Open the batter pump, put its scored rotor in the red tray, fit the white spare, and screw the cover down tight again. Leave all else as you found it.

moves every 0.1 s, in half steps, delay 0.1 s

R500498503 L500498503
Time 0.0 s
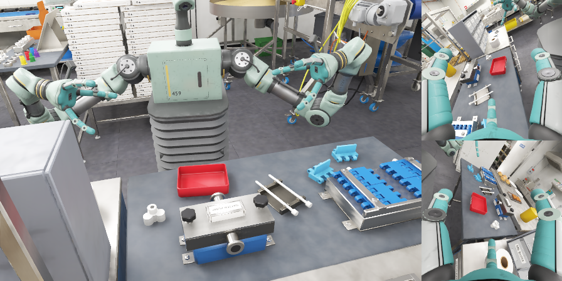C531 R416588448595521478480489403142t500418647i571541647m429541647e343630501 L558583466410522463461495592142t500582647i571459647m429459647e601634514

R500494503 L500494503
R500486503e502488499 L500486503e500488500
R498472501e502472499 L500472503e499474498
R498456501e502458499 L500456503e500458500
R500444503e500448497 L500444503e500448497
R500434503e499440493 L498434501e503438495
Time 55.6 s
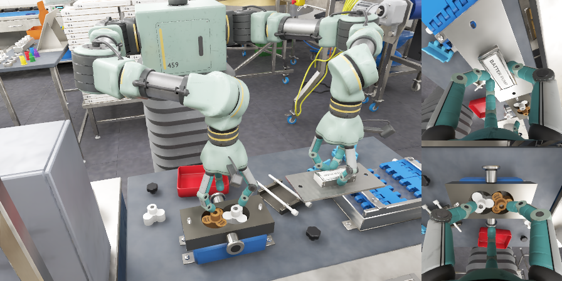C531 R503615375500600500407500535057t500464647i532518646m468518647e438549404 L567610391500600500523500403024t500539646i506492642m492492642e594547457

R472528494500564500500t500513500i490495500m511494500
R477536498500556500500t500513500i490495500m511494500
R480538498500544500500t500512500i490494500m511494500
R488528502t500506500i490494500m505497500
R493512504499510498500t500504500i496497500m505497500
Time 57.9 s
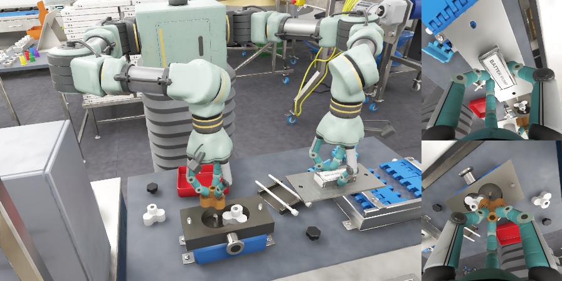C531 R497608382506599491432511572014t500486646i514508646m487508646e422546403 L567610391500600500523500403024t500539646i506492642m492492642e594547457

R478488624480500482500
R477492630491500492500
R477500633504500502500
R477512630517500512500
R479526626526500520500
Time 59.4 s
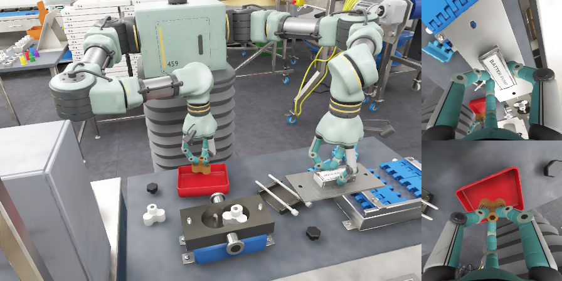C531 R489626429500600500432500573014t500487646i514508646m487508646e425562403 L567610391500600500523500403024t500539646i506492642m492492642e594546457

hold
R497520503
R497542503
R497558503
R497554503
R497540503
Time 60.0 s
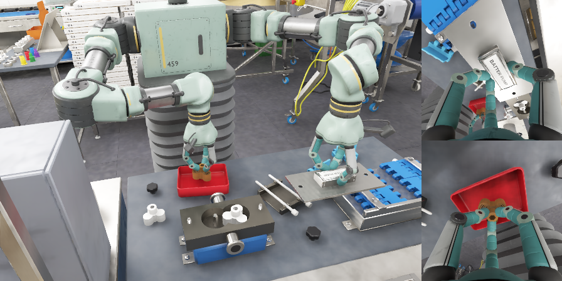C531 R489635429500600500432500573014t500487646i514508646m487508646e425568404 L567610391500600500523500403024t500539646i506492642m492492642e594546457

R497526503
hold
hold
R498498501
hold
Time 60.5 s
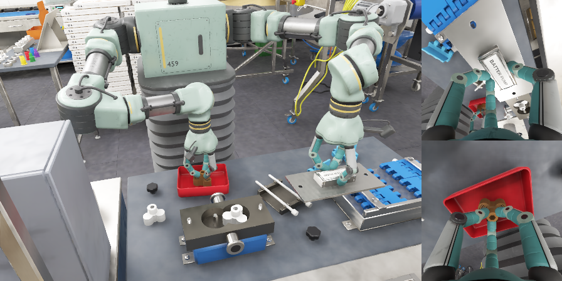C531 R489638429500600500432500573014t500487646i514508646m487508646e424570405 L567610391500600500523500403024t500539646i506492642m492492642e594546457

hold
Rt500512494i486492492m515491492
R497496503t500504498i495497498m505497498
R497494503t500499500i501500500m499500500
R497490503t500498500i502501500m498501500
R497474503t500497500i502502500m497501500
R496452501500498500500t500496500i503502500m497502500
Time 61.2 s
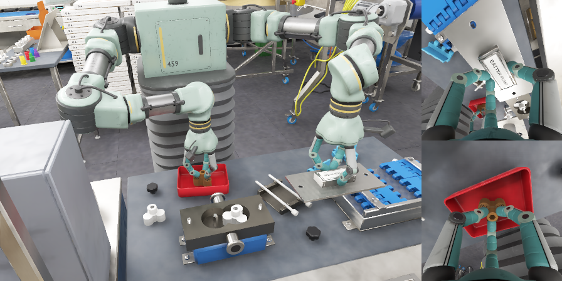C531 R489637429500600500432500573019t500484647i516509646m484509647e424569404 L567610391500600500523500403024t500539646i506492642m492492642e594546457

R492424496500496500500t500488500i510506500m490506500
R481410487500490500500t500481500i516509500m485509500
R457422460500476500500i513507500
R433450434500462500500
R415476415502452499500i503502500
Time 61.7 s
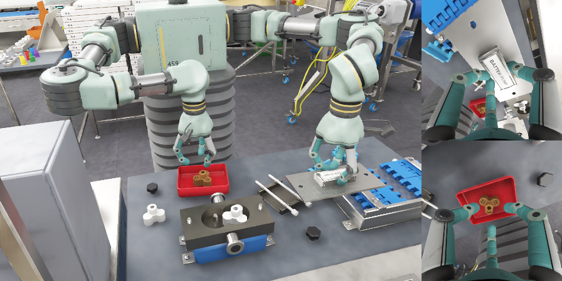C531 R483621423500600500422500563055t500464647i531518646m469518647e416556403 L567610392500600500523500403024t500539646i506492642m492492642e594546457

R410492409502450499500t500499500
R408500407500448500500
R410506409498448501500
R417520418498450501500
R429534429499458498500
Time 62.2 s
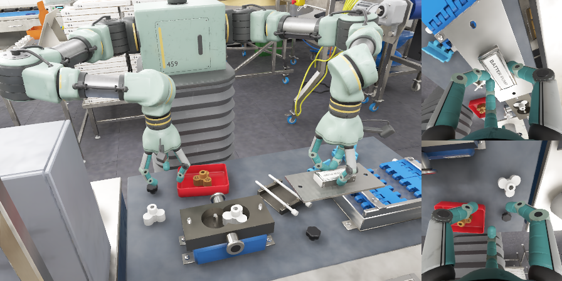C531 R463622402500600500404500528057t500463647i532518646m468518647e394550406 L567610391500600500523500403024t500539646i506492642m492492642e594546457

R449546451499470498500
R470546473500484500500
R488530492498492501500
hold
hold
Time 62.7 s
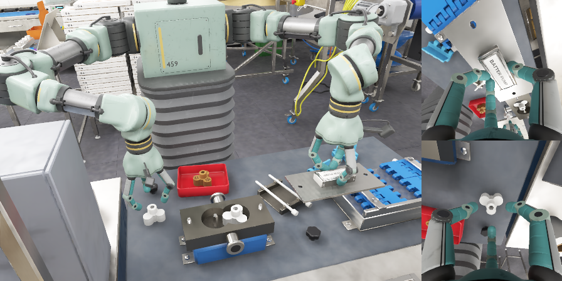C531 R456630395500600500401500514057t500463647i532518646m468518647e389553408 L567610391500600500523500403024t500539646i506492642m492492642e594546457

hold
hold
R497498503
hold
R498508501t500509500i493496500m508496500
R500524503t500512500i490494500m511494500
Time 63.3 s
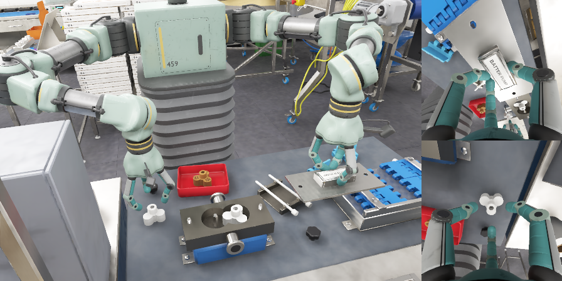C531 R456631395500600500401500514054t500465647i531518646m470518647e389553408 L567610391500600500523500403024t500539646i506492642m492492642e594546457

R500538503502502499500t500512500i490494500m511494500
R500544503t500512500i490494500m511493500
R498536501t500512500i490494500m511493500
Rt500506500i490494500m505497500
R498504504t500505500i495497500m506497500
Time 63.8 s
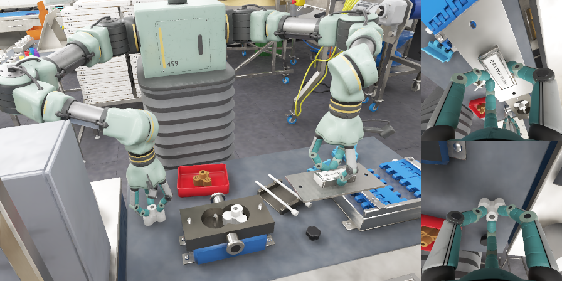C531 R457639395500600501401500515018t500484647i515509647m485508647e390559408 L567610391500600500523500403024t500539646i506492642m492492642e594546457

Rt500502499i499499499m503499499
Rt500508497i493496496m510494495
Rt500513493i484491490m517490489
Rt500512494i485492492m515491491
hold
hold
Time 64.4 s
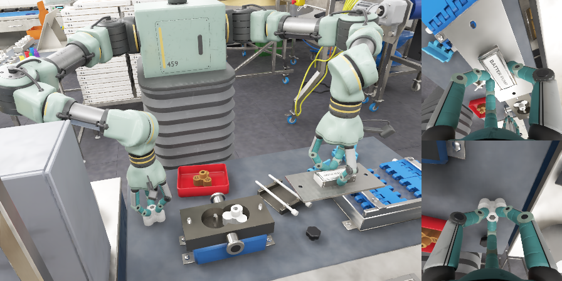C531 R457639395500600501401500515014t500486646i514508646m487508647e390559408 L567610391500600500523500403024t500539646i506492642m492492642e594546457

hold
Rm514491492
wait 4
R498496501
hold
hold
R500476503
R500450503
R500416503
R500394503
R506380498500504500500t500512494i484491491m516489490
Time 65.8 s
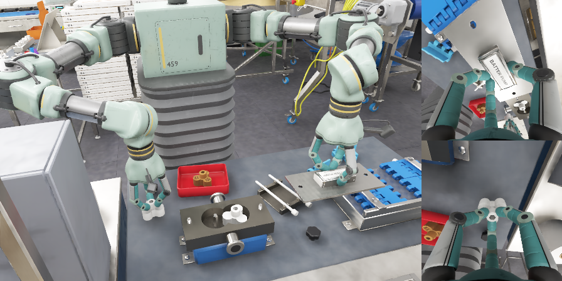C531 R457630395500600500401500515014t500486646i514508646m487508647e389551408 L567610391500600500523500403024t500539646i506492642m492492642e594546457

R519378492500510500500t500514493i482490490m518488489
R552402475500524500500t500515492i480489488m519487487
R584432460500538500500
R605466448501548502500
R614484443500552500500m520488487
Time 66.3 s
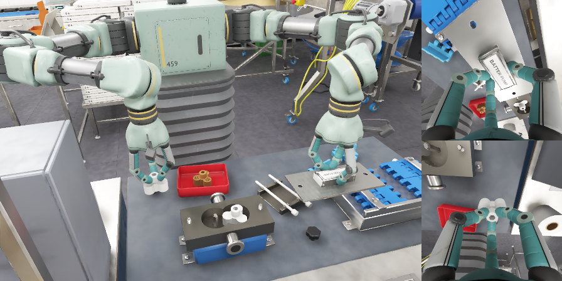C531 R467608389500600500405500532014t500486646i513508646m487507647e402541405 L566610391500600500523500403024t500539646i506492642m492492642e594546457

R615498442498554501500
R612504444497552500500
R598510453497546500500
R579518461499538498500
R551524474499526498500
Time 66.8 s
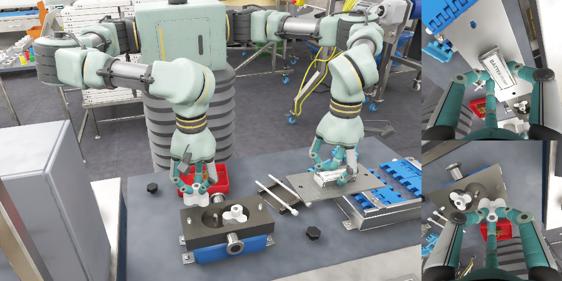C531 R493609376500600501425499566014t500486646i513508646m487507647e429544403 L567610391500600500523500403024t500539646i506492642m492492642e594546457

R527528486499516498500
R509518495
hold
hold
hold
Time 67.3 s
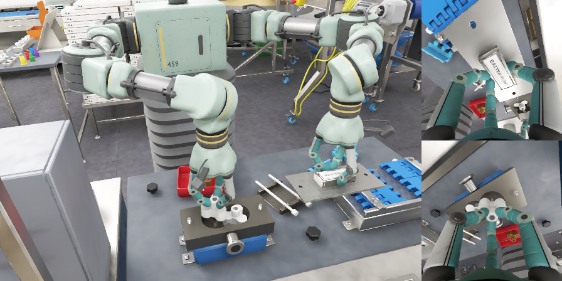C531 R498614373500600500431500573014t500486646i513508646m487507647e434547404 L567610391500600500523500403024t500539646i506492642m492492642e594546457

hold
hold
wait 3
R495496504
hold
hold
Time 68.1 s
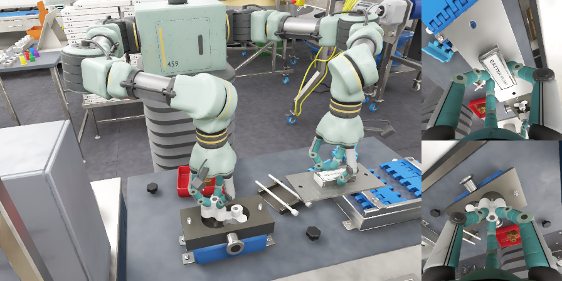C531 R498614373500600500431500573014t500486646i513508646m487507647e434547404 L567610391500600500523500403024t500539646i506492642m492492642e594546457

R495500504
R495504504
R497508505500498500500
R497510505
R497510505
R495510504
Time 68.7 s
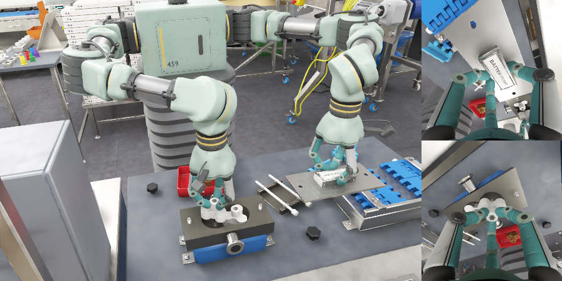C531 R498616373500600500431500572014t500486646i513508646m487507647e434548404 L567610391500600500523500403024t500539646i506492642m492492642e594546457

R495510504
R495512504
R495512504
R495510504
R495510504
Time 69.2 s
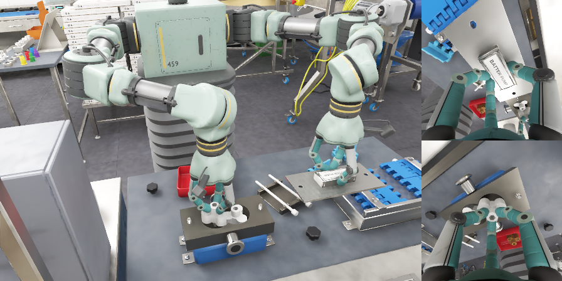C531 R498619373500600500431500572014t500486646i513508646m487507647e434550404 L567610391500600500523500403024t500539646i506492642m492492642e594546457

R495510504i482489488
R495510504
R495510504
R495512504
R495512504
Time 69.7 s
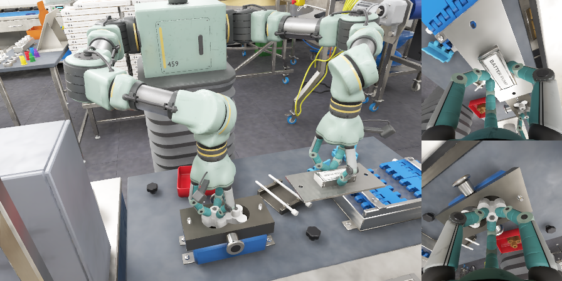C531 R498622373500600500431500572014t500486646i513508646m487507647e434552404 L567610391500600500523500403024t500539646i506492642m492492642e594546457

R497512505
R497510505
hold
R495502504
R497496503
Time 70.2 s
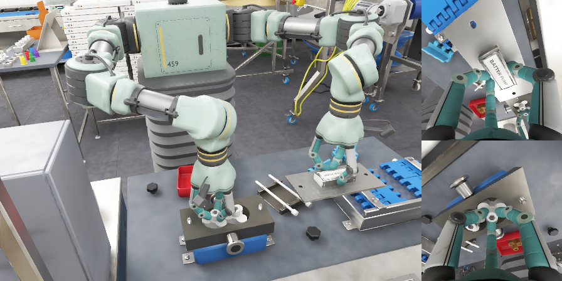C531 R498624373500600500431500572014t500486646i514507646m487507646e434554404 L567610391500600500523500403024t500539646i506492642m492492642e594546457

hold
hold
hold
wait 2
R495496504t500512494i486492492m515491491 L480490501
Rt500504498i495497498m505497498 L461490496
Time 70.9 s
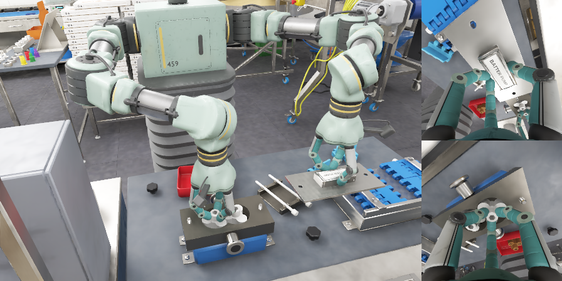C531 R498624373500600500431500572014t500486646i514507646m487507646e435554404 L567610391500600500523500403024t500539646i506492642m492492642e593546457

R495494504t500499500i501500500m499500500 L436492491
R495490504t500498500i502501500m498501500 L422492487
R495470504t500497500i502502500m497502500 L409492484
R492446506500498500500t500497500i503502500m497502500 L404490483
R473428524499486498500t500488500i510506500m490506500 L399490484
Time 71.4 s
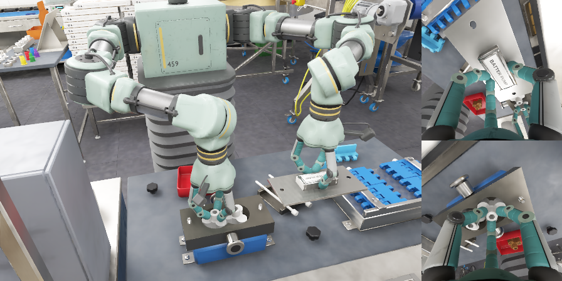C531 R498621373500600500431500572020t500482647i516509646m484509647e434551404 L552610388500600500523500403024t500539646i506492642m492492642e585547449

R447428549500472500500t500481500i517510500m484510500 L399490484497500500500
R416452571500456500500t500480500i517510500m482511500 L396492484
R398478587500446500500 L395490483
R387498595500440500500 L397490481
R385502600500438500500 L399490482497500497500
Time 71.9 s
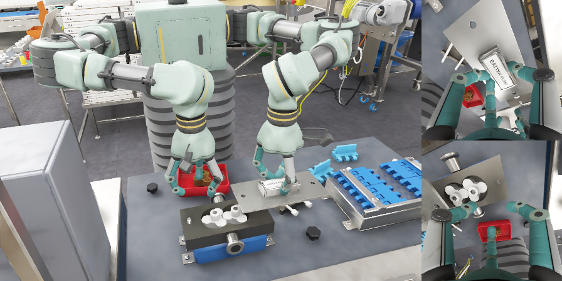C531 R483611386500600499413501550064t500460647i535520646m465520647e412542403 L529610384500600500523500403024t500539646i506492642m492492642e571547439

R385504600501436502500 L401492483
R388504600501436502500 L403494486
R388504600501438502500 L412502487497500500500
R389502599501438502500 L427512490
R393502596501440502500 L454524494
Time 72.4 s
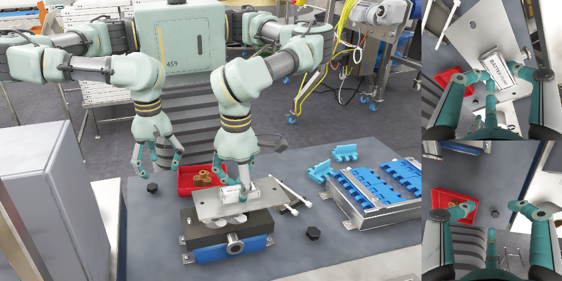C531 R458612408500600499400500503067t500459647i536520646m464521647e386540410 L507611380502600499523499403024t500539646i506492642m492492642e554548431

R400502590501444502500 L479528499
R419502574501454502500 L497520503
R440500557501466502500
R467498532501480502500
R487498516
